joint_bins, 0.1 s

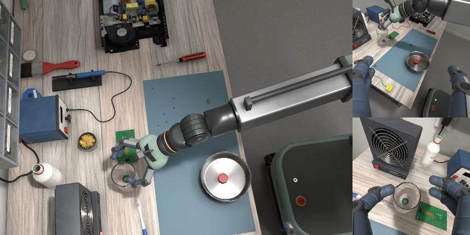R joints -10 86 250 0 -31 73, 905 -21 157, 80 14 -58, 33 -91 24, 57, tips 0 -36 137, 12 38 142, -12 38 141. L joints 28 96 123 59 -99 10, 604 228 276, 31 -80 -52, -89 -43 13, 126, tips 0 75 145, 12 -74 147, -12 -74 147. Torso joints 701. Camera 774 231 1121, -3 -36 -93, -99 13 -2

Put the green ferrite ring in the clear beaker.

128 131 120 128 125 128 139 128 128 128 128 129 128 128 129 129 128 128 128 128 128 128 255 128 128 128 128 128 128 128 128 128 128
